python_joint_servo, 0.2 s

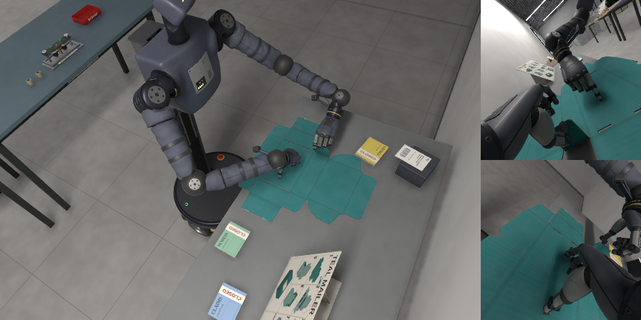R joints 44 25 -61 86 73 -62 -43, 490 -15 13, 1 1 -100, 5 100 1, 71, tips 15 -12 123, 15 104 124, 6 44 75, -10 40 67, -21 39 60. L joints 44 23 -36 61 98 -76 -80, 580 91 76, 0 -39 -92, 0 92 -39, 23, tips 16 -22 105, 16 -76 107, 6 -44 75, -10 -40 67, -21 -39 59. Torso joints 749. Base. Camera 838 -760 1255, -36 45 -82, 86 51 -10
right.servo_j([0.762, 0.437, -1.070, 1.499, 1.280, -1.076, -0.759])
right.gripper.move(0.071)
right.move_thumb(0.015, -0.012, 0.123)
right.move_index(0.015, 0.104, 0.124)
right.move_middle(0.006, 0.044, 0.075)
right.move_ring(-0.010, 0.040, 0.067)
right.move_little(-0.021, 0.039, 0.060)
left.servo_j([0.771, 0.395, -0.630, 1.064, 1.711, -1.333, -1.391])
left.gripper.move(0.023)
left.move_thumb(0.016, -0.022, 0.105)
left.move_index(0.016, -0.076, 0.107)
left.move_middle(0.006, -0.044, 0.075)
left.move_ring(-0.010, -0.040, 0.067)
left.move_little(-0.021, -0.039, 0.059)
torso.move(0.749)
base.move(0.000, 0.000, 0.000)

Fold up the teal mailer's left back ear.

right.servo_j([0.752, 0.433, -1.076, 1.477, 1.281, -1.070, -0.775])
right.gripper.move(0.056)
right.move_thumb(0.016, 0.003, 0.127)
right.move_index(0.016, 0.091, 0.127)
right.move_middle(0.006, 0.043, 0.075)
right.move_ring(-0.010, 0.040, 0.066)
left.servo_j([0.782, 0.346, -0.670, 1.055, 1.651, -1.292, -1.356])
left.gripper.move(0.027)
left.move_thumb(0.015, -0.018, 0.106)
left.move_index(0.016, -0.077, 0.107)
left.move_ring(-0.010, -0.040, 0.066)
torso.move(0.748)
